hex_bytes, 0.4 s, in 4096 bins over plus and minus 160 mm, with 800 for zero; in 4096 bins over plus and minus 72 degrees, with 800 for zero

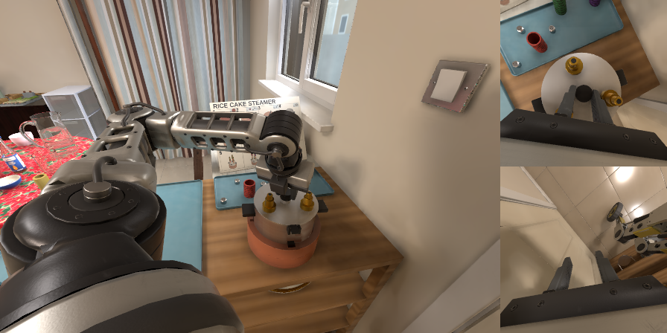R 387 296 -345, 0 100 0, -97 0 24, 44. L 90 320 383, 18 91 38, 89 1 -45, 29. Base. Head 55 33. Camera 490, 0 54 84, 100 0 0

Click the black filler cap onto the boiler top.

8008008008008008009917D07F9860800800800FF2800800800800800
